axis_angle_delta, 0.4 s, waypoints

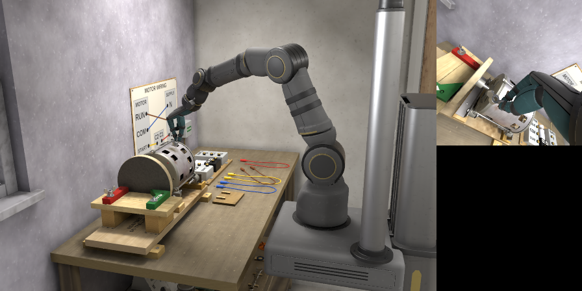R 537 -166 292, 0 0 -100, 99 -17 0, 0, tips 13 31 105, 14 43 105, 5 37 55. Base. Camera -3 1042 612, 30 -92 -26, -95 -31 -2

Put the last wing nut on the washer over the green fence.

position: 2.7 9.8 -2.8; rotation: 0.03 0.01 1.00 18.2; gripper: 0.0; thumb: 0.3 0.9 -0.3; index: 0.0 -0.3 -0.1; middle: 0.0 0.0 0.0
base: 0.0 0.0 0.0
